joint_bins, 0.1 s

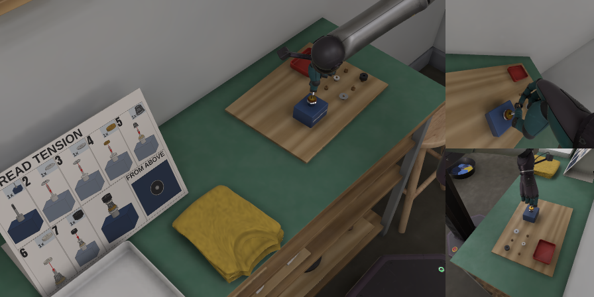R joints 33 79 65 103 64 -85 -50, 556 12 119, 0 0 -100, 57 -82 0, 4, tips 18 33 106, 18 59 108, 6 44 64, -10 41 57, -22 41 52. Torso joints 803. Base. Camera -57 991 1186, 45 -46 -76, -72 -69 0

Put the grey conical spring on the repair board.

127 131 126 115 127 134 119 0 128 128 128 128 128 128 128 128 128 128 128 128 128 128 128 127 128 128 128
